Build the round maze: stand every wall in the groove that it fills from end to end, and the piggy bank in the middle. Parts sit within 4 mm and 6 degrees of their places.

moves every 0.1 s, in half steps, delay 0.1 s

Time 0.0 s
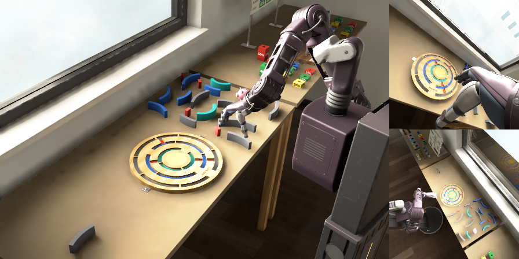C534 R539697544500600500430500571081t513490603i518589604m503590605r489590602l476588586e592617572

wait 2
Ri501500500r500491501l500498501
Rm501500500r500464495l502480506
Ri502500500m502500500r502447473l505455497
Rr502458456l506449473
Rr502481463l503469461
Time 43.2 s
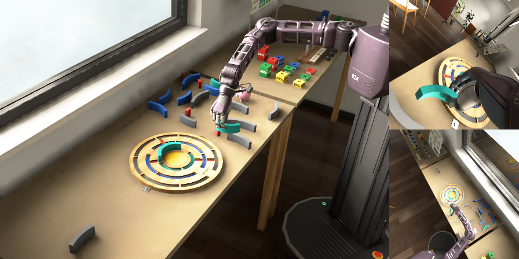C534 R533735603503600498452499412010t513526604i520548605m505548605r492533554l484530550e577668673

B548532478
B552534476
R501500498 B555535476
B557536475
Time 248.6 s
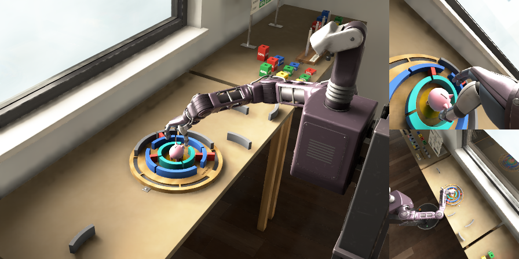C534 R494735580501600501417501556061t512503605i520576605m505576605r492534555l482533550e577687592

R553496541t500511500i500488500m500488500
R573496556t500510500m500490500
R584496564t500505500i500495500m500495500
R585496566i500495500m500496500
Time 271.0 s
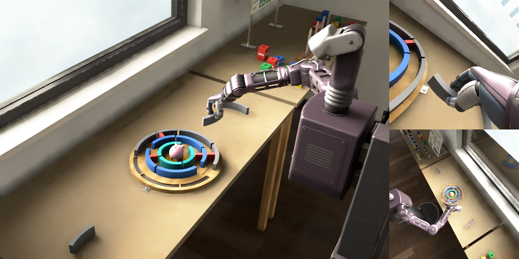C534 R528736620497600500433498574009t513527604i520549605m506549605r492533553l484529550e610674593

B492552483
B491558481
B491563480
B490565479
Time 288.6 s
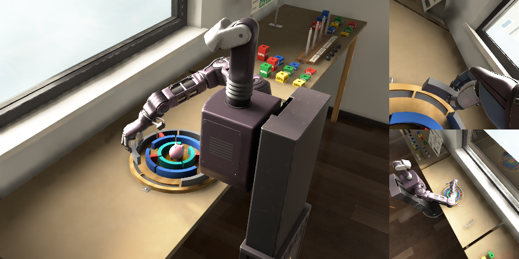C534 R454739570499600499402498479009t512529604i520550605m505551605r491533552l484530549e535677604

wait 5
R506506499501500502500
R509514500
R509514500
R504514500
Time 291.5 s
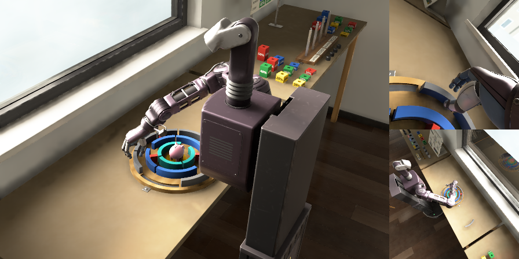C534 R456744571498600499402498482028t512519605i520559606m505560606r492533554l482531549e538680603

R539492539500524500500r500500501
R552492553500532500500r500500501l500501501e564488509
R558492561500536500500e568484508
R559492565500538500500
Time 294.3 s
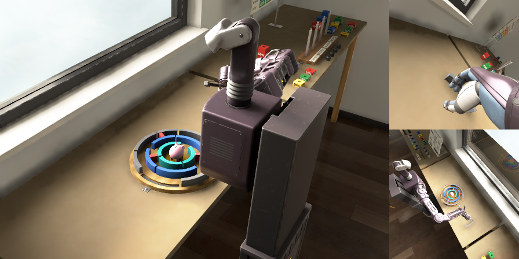C534 R541743664499600500516500599029t513518605i520560606m505560606r492533555l482532550e582667600

R556506562502536499500e468516513
R554508558500536500500e460520514
R538514544500528500500e459522513
R524524526501516497500
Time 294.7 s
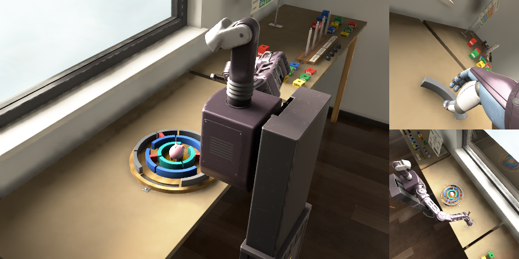C534 R552745676499600499540501592029t513518605i520560606m505560606r492533555l482532550e575671602

R510518513502508499500
R504508505502504499500
R502500499
hold
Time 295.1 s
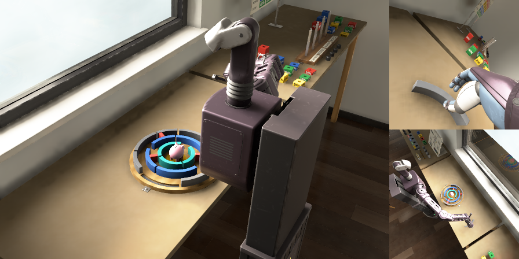C534 R554748679500600500543500590029t513518605i520560606m505560606r492533555l482532550e572673603

hold
hold
R500516496500498500500t500506500i500494500m500494500
R500532496
R498530496500498500500t500506500i500494500m500494500
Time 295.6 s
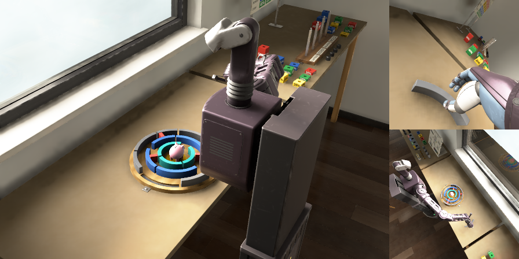C534 R554750678500600500542500591023t513521605i520557606m505557606r492533555l482532550e571674603

R499516498t500505500i500494500m500494500
R499506498t500505500i500494500m500494500
Rt500506500i500493500m500494500
R500500496t500502499i500497499m500498499
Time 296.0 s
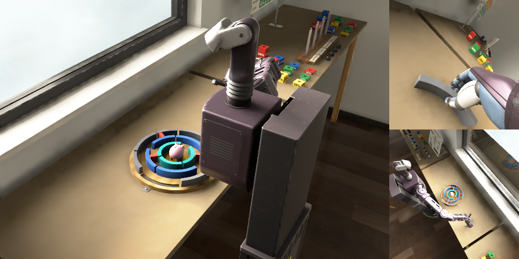C534 R554754678500600500542500591012t513526605i520550606m505550606r492533555l482532550e570676603

Rt500509497i499496498m500497498l500501500
R499500498t501515495i498495498m499495497r500500498l500501498
Rt502518494i498493498m499493497l501500498
Ri498492497r500500497l501500498
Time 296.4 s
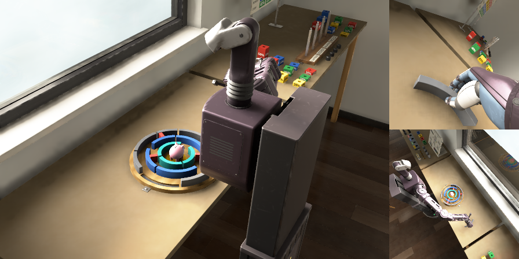C534 R554754678500600500542500591010t513527605i520549606m505550605r492533554l482533549e570676603

Rt502516495i499492497l502498499
Rr500500499
hold
Rl501499501
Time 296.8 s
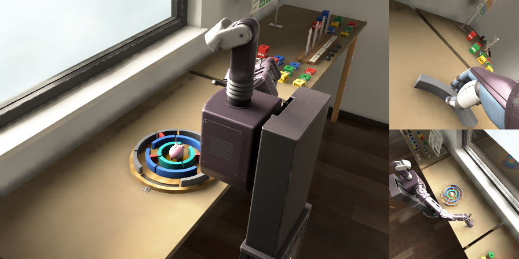C534 R554754678500600500542500591009t513528605i520549606m505549606r492533552l483531547e570676603

hold
Rt501516494
hold
hold
hold
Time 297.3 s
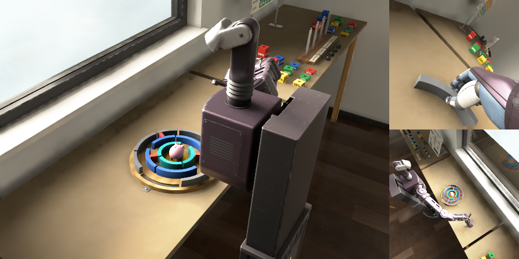C534 R554754678500600500542500591009t512528605i520549606m505550606r492533552l484531548e570676603

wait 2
R501494497
R501486497
R498476496
R498460496
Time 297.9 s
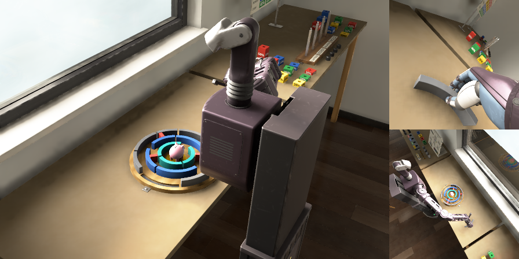C534 R554752678500600500542500591009t512528604i520549606m505550606r492533552l484531548e571675603

R498446496
R501460497
hold
hold
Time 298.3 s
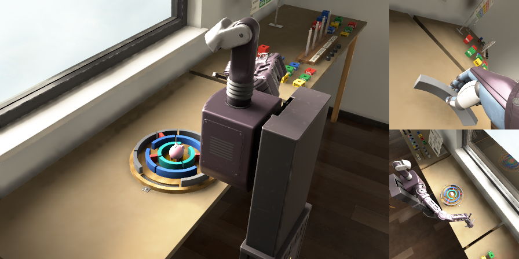C534 R554744678500600500542500591009t512528604i520549606m505550606r492533552l484531548e575671602

hold
hold
R487468491499494498500
R474442483499486498500
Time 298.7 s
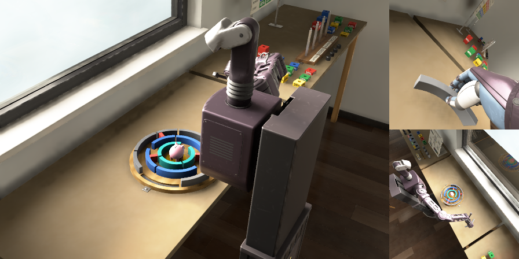C534 R554744678500600500541500591009t512528604i520549606m505550606r492533552l484531548e575670602

R459450471500476500500
R446476461500466500500
R437490457500462500500
R435494456500460500500
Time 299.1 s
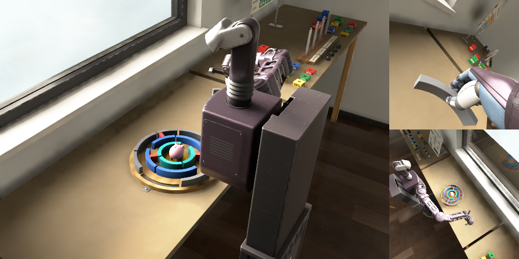C534 R544736672501600500523500597009t512528604i520549606m505550606r492533552l484531548e581666601

R439494456500460500500
R440494453500460500500
R441492450501460502500
R444492451501460502500
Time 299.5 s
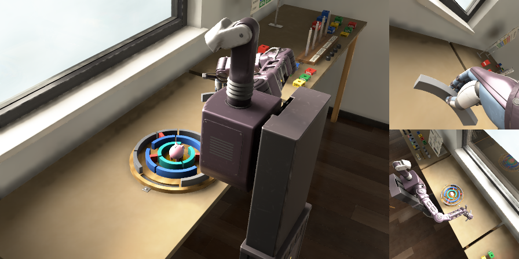C534 R532735663501600501494499600009t512528604i520549606m505550606r492533552l484531548e583665600

R446494451500460500500
R447496450498460501500
R447494448498460501500
R448494447500460500500
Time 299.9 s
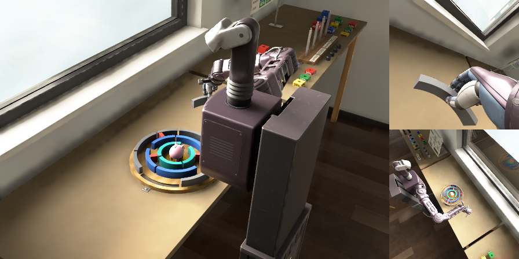C534 R520734653500600501466499594009t512528604i520549606m505550606r492533552l484531548e583664600

R450496446500460500500
R453496447500460500500
R456496445500460500500
R456496444500460500500
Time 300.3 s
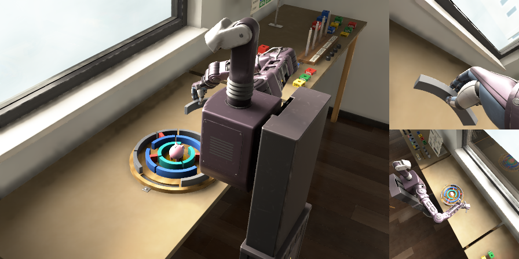C534 R510733642500600501440499580009t512528604i520549606m505550606r492533552l484531548e583665600

R458496445498460501500
R460496444498460501500
R462498443500460500500
R463498440500460500500
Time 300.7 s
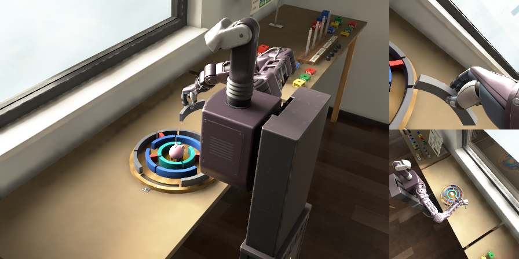C534 R502732631500600501420499560009t512528604i520549606m505550606r492533552l484531548e581665600

R465496439500460500500
R465496439501460502500
R466496437501460502500
R469498435498460501500e484500508
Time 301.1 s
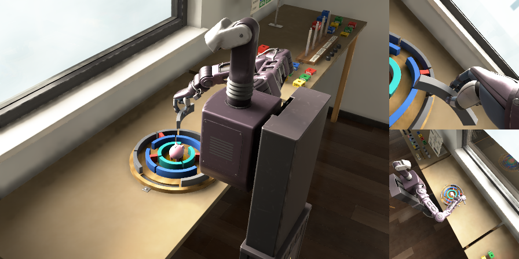C534 R494732619499600502406498534009t512528604i520549606m505550606r492533552l484531548e579667601

R472498436500460500500
R473498438500460500500
R474500435499460498500
R475498434500460500500
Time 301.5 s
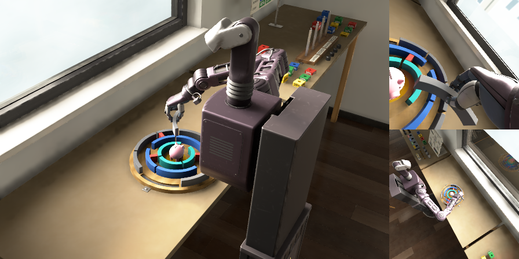C534 R488732606499600501400499506009t512528604i520549606m505550606r492533552l484531548e575668603

R476498432500460500500
R478498431498460501500
R480498430498460501500
R482500429500460500500
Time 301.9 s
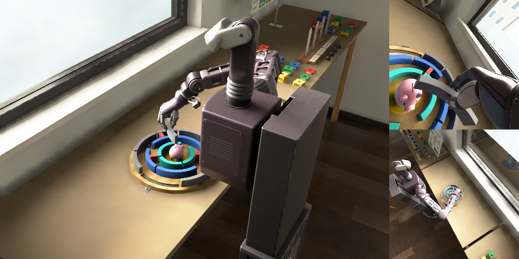C534 R483731592498600500403498477009t512528604i520549606m505550606r492533552l484531548e569670604

R485500430500460500500
R485498430500460500500
R485498427500460500500
R487498426500460500500e458508504
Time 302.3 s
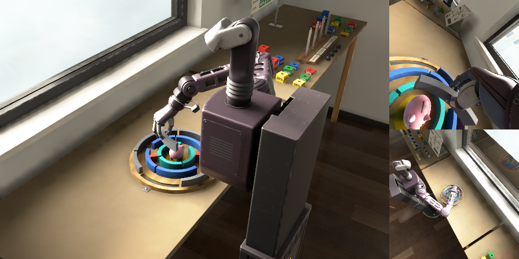C534 R480731578498600500414498450009t512528604i520549606m505550606r492533552l484531548e561673605

R491500425498460501500e455506504
R491502425498460501500
R494516423500460500500
R494528423500462500500
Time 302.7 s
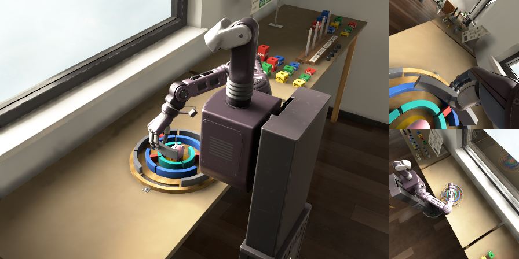C534 R478732562498600499432498427009t512528604i520549606m505550606r492533552l484531548e551675606

R496526422500462500500
R499514428500464500500
R498504445500472500500
R501502464500482500500
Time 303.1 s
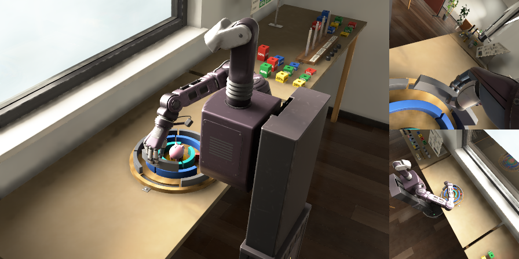C534 R477737547498600499454498411009t512528604i520549606m505550606r492533552l484531548e540680604

R500502480500490500500
R500502491
R500500496
hold
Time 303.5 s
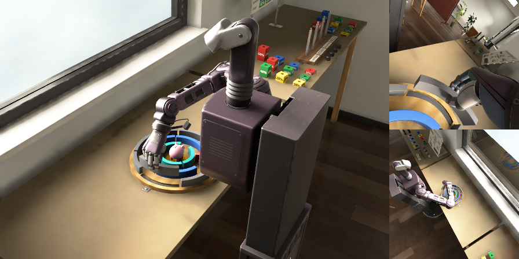C534 R477737544498600499459498409009t512528604i520549606m505550606r492533552l484531548e538681603

hold
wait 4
R500514500498500501500
R500532500497500499500
R502546499
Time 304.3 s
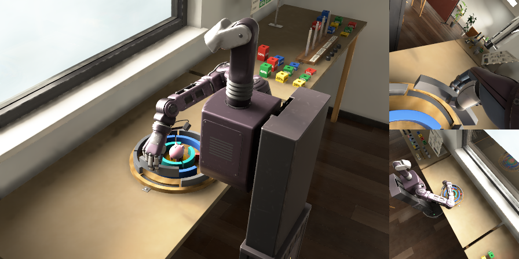C534 R477740544498600497459497409009t512528604i520549606m505550606r492533552l484531548e539683603

R501552497
R501542497
R501526497
R499518498
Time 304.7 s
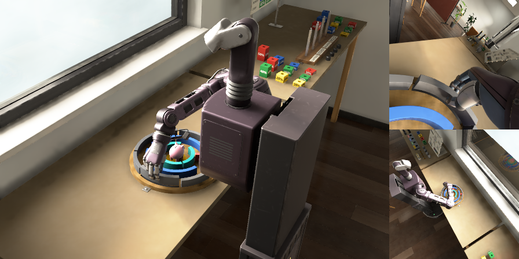C534 R478749544499600497459497409009t512528604i520549606m505550606r492533552l484531548e538687601

R499516498
R499510498
hold
hold
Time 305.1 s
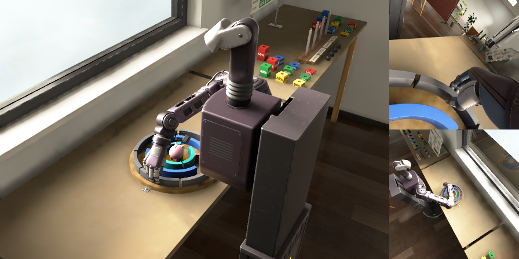C534 R477751544499600497459497409009t512528604i520549606m505550606r492533552l484531548e538688601

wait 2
R501502497t501508498i499496499m500496499
Rt500501500i500499500m500499500
Rt500498500i500502500m500502500
R500496500t500496500i500504500m500504500
R500472500t500491499i501512499m500511499r500500501l500501501e502480508
R499446498t500486499i500515499m500515499r500500502l499501500
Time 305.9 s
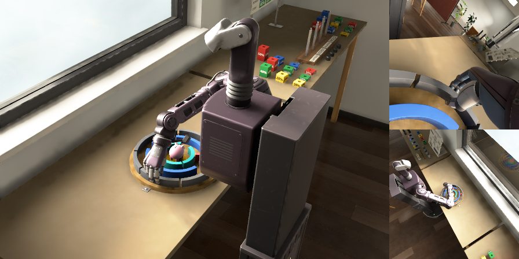C534 R478750544499600497459497409016t512524605i520552606m505553606r492533552l484531548e538687602

R498440501t500490500m500511500l499501500
R496446506l500501501
R494454516i499501500m500501500r500500501
R492458526
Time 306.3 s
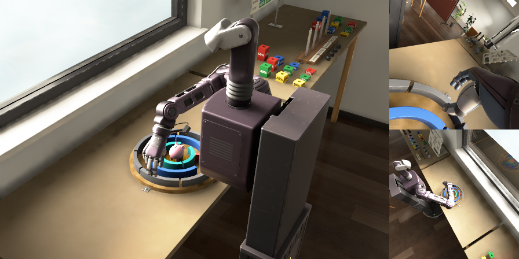C534 R477739546498600497459497409041t512513604i520566605m505566606r492533554l482532549e539681604

R488464535r500501501l500501501
R483468543
R480470551
R481472558
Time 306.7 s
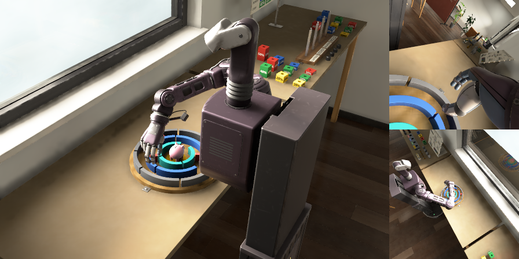C534 R474731554499600497459497409040t512512605i520565605m505565605r492534555l482533550e541677605

R479476563
R476480567
R474480572
R475484574e489486501
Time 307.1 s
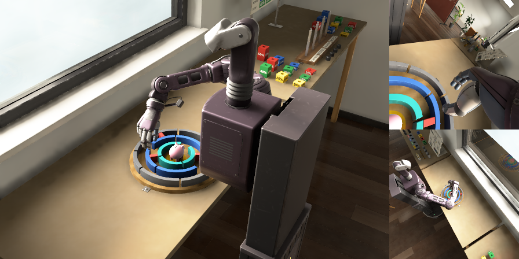C534 R470727568499600497459497409040t512512605i520565605m505565605r492534555l482533550e541675605

R475486574
R475488569
R478490561
R481494553
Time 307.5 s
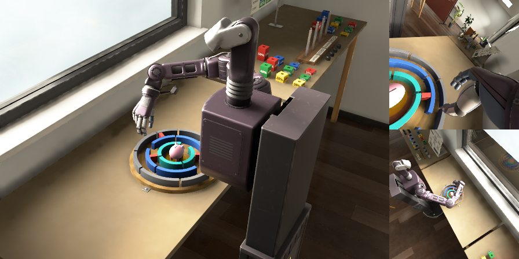C534 R465724583499600497459497409040t512512605i520565605m505565605r492534555l482533550e537674605

R490496529
R498498510
hold
hold
